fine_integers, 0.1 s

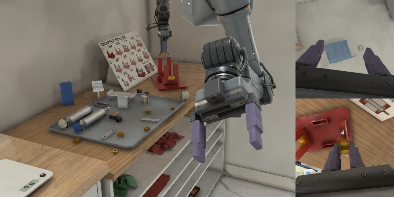R 57 -816 1028, 0 1 -100, 9 -100 -1, 23. L 161 703 1208, 19 82 -54, -77 47 44, 94. Base. Camera 331 1212 1499, -8 -93 -35, -99 10 -4
5727,-81590,102768,-31325,-1342,10,2283,16121,70264,120817,-9064,21682,10426,9400,0,0,0

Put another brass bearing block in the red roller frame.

5737,-81685,102068,-31370,-1332,16,0,16115,70251,120799,-9064,21681,10428,9400,5,1,-2
